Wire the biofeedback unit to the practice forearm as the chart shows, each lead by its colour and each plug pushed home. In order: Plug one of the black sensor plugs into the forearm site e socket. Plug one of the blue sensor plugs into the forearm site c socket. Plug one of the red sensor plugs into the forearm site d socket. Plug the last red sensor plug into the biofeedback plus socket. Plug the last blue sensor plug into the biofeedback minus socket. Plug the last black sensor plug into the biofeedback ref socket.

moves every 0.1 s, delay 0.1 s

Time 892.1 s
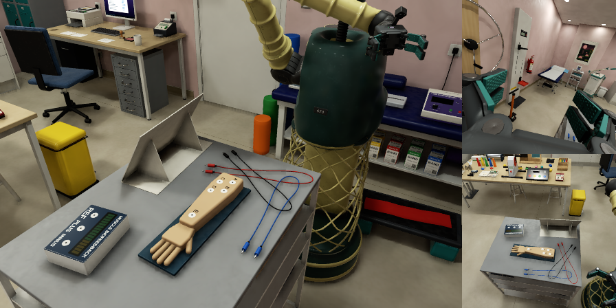C532 R615574492488509401401505512112e514536592

hold
B500500498
B500500492
B500500483
B500500474
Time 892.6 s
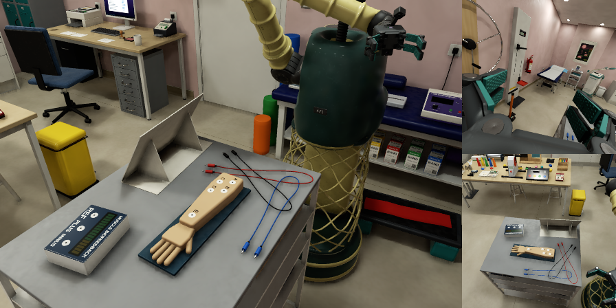C532 R611574492486509401401505515112e513535595

B500500465
B500500458
R499500501 B500500451
B500500444
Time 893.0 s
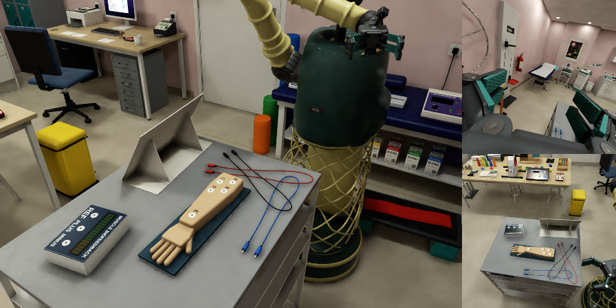C532 R593574494474509404404505527112e509536609

B500500437
R499499500 B500500432
B500500427
R500500500 B500500424
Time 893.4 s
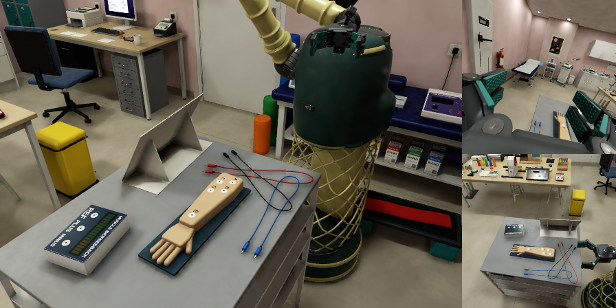C532 R564574503455509411411505546112e505536633

B500500421
B500500419
B500500418
B500500417
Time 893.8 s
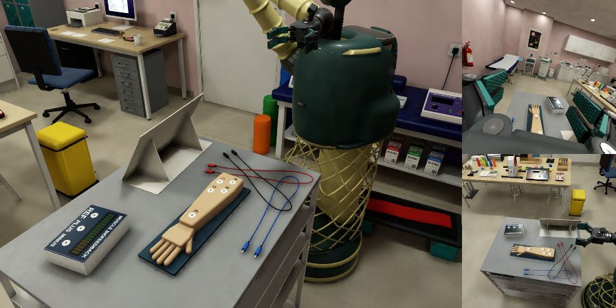C532 R533574521435509425425505566112e507536661

B500500418
B500500420
B500500423
B500500426
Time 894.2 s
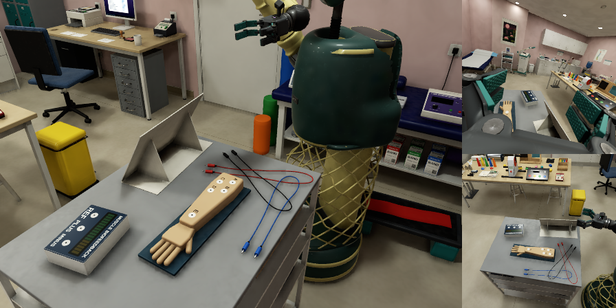C532 R507574546419509443443505582112e515536689

B500500431
B500500436
B500500442
B500500448
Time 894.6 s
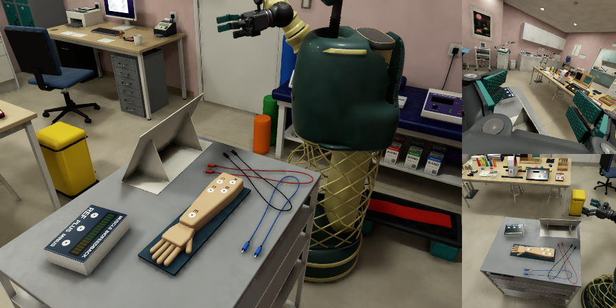C532 R491574571409509460460505591112e527536708

R501500499 B500500455
B500500463
B500500472
B500500480
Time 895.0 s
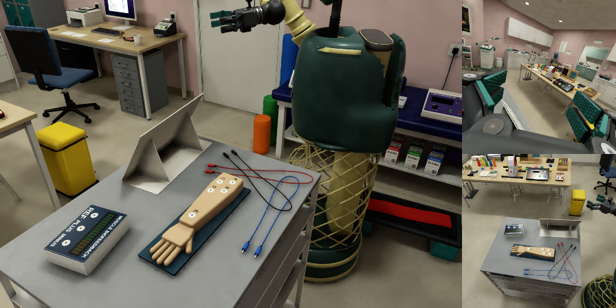C532 R485574586405509470471505595112e536536719

R500500499 B500500488
R500500498 B502500496
B509500500
B520500501
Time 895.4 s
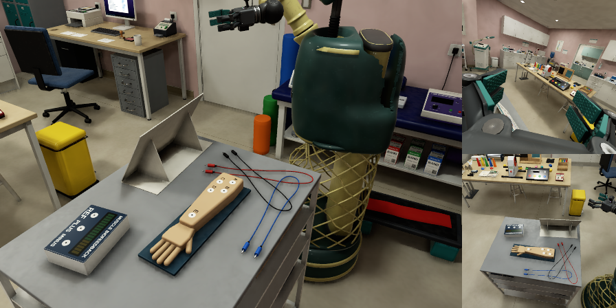C532 R483573589404509473473505596112e536536721

B531500500
B542500500
B551500500
B558500500
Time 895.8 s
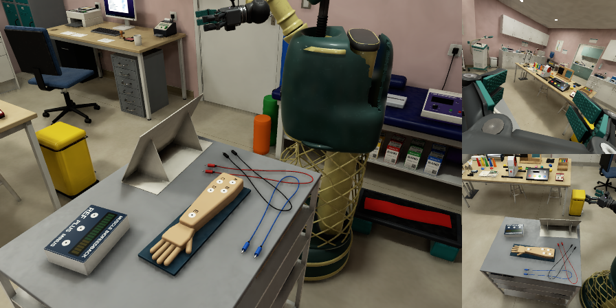C532 R465574592404509473473505596112e519536723

B563500500
B565500500
B565500500
B562500499
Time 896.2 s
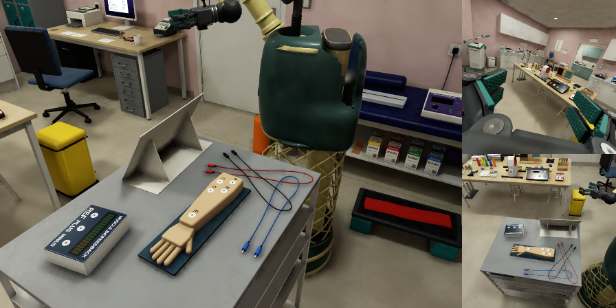C532 R437574596404509473473505596112e492536727

B557500499
B550500500
B541500500
B530500500
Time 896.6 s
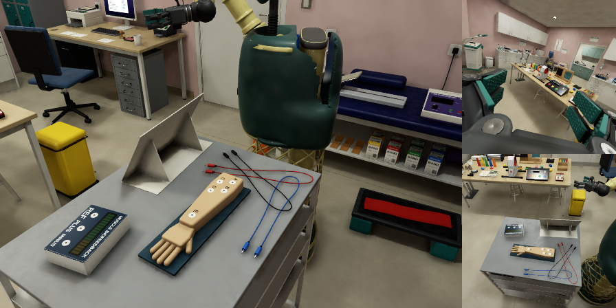C532 R415574599404510473473506596112e470536731

B518500500
B507500501
B501500505
B499500511
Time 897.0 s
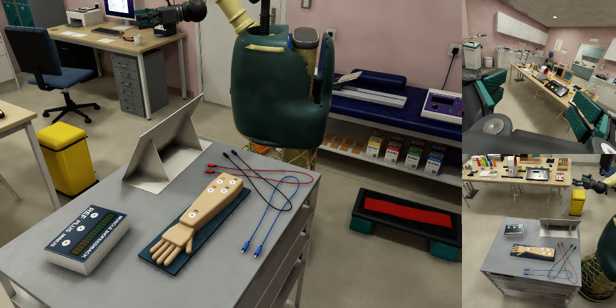C532 R412574599404509472473505596112e465536731

B499500519
B500500527
B500500534
R501500498 B499500540
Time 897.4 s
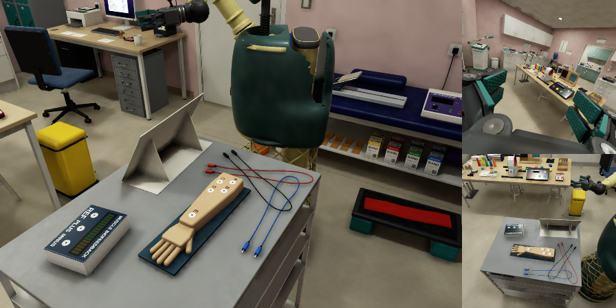C532 R416574589407509465465505594112e459536724

B499500546
B500500553
B500500559
B500500564
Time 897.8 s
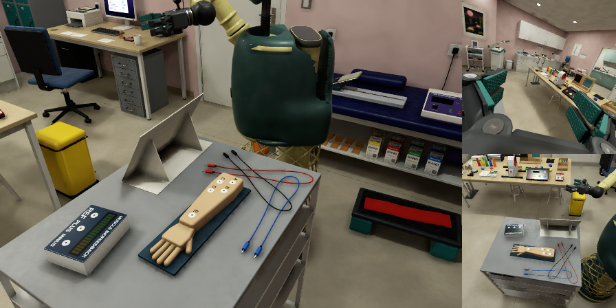C532 R427574568413509451451506587112e449535709

B500500568
B500500572
R501500499 B500500576
B500500579
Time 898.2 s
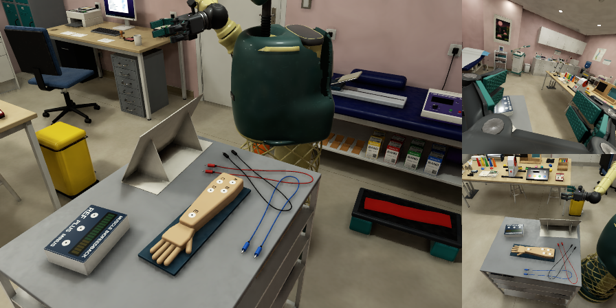C532 R448574544426509433434506575112e439535685

B500500581
B500500583
B500500584
B500500584
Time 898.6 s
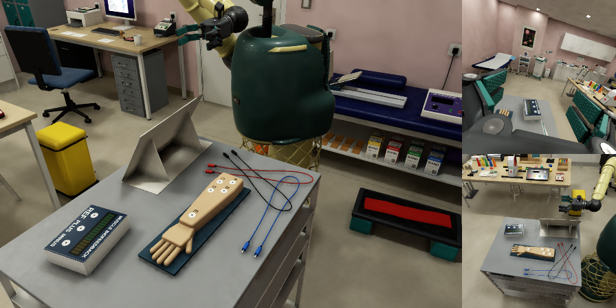C532 R477574522445509417417505556112e433535657

B500500584
B500500583
B500500581
B500500579
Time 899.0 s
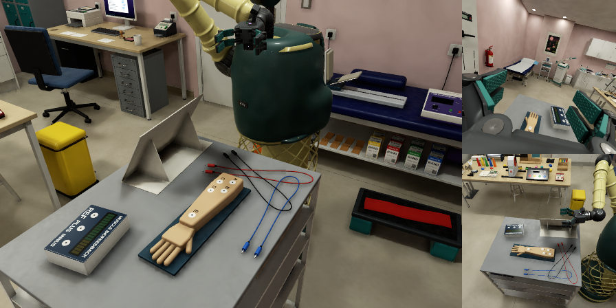C532 R512574507467509406406505533112e435535627

B500500576
B500500572
B500500568
B500500564
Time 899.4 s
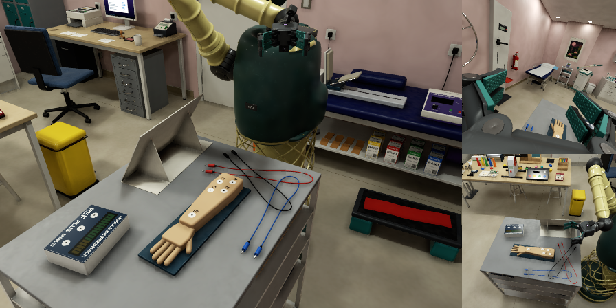C532 R544574502489509401401505512112e443535603

B500500559
B500500553
R499500500 B500500547
B500500540
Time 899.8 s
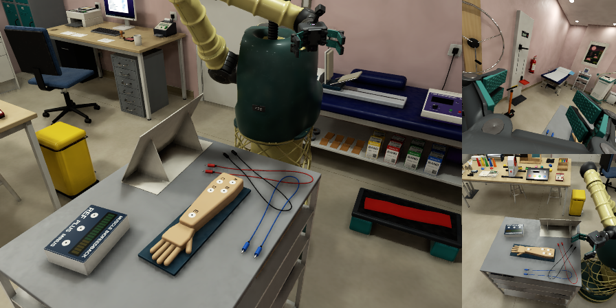C532 R568574503505509401400505496112e452535586

B500500533
B500500527
B500500520
R499499500 B500500512
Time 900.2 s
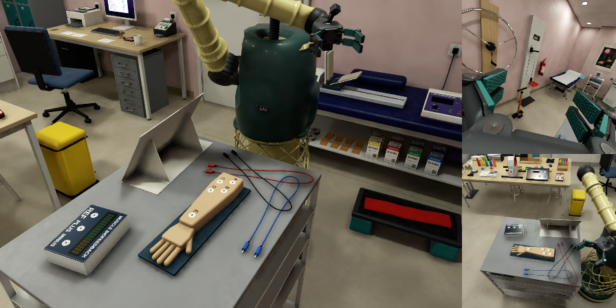C532 R580574505513509401401505487112e458535578

R498499500
hold
hold
hold
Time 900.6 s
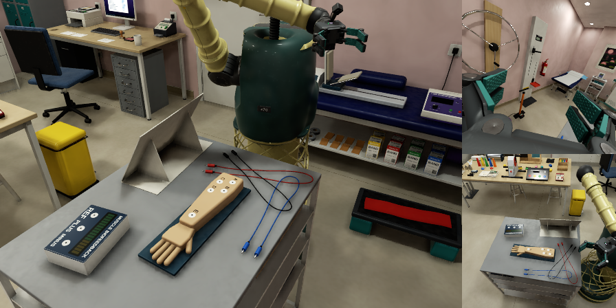C532 R581574506514509401401505486112e458536577

R502493498498496502460
R502484496495491505460
R501474495491486509460
R501468496488482513460
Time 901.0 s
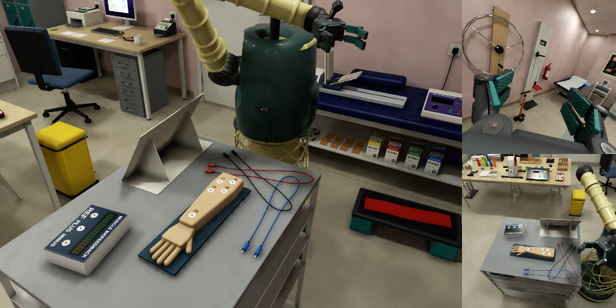C532 R582567504525504403403497475072e452537579

R500467499486481515460
R497469502485481516469
R495472506485482516500
R494475508484483517500
